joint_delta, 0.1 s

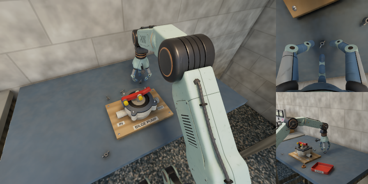R joints 7 33 66 1 69 -51, 586 -77 45, 0 -1 -100, 73 68 0, 48, tips 0 -32 147, 28 16 147, -27 16 146. Torso joints 156. Base. Camera 55 177 546, 62 -28 -73, -41 -91 0

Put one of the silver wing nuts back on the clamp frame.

R501500505503494503494t500506500i495497500m505497500
